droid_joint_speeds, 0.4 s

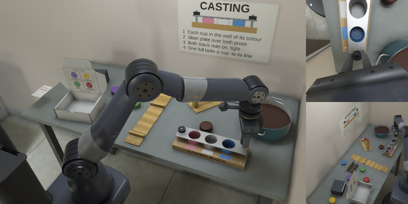R joints 57 46 55 0 78 -165, 367 -478 90, 0 0 -100, 95 30 0, 27. Torso joints 402. Base. Camera -336 -528 824, 68 39 -62, 42 -90 -10

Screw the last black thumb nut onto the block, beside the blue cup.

[0.01, -0.01, 0.04, 0.02, -0.03, -0.01, 0.84, 0.000, 0.000, 0.000, 0.000]
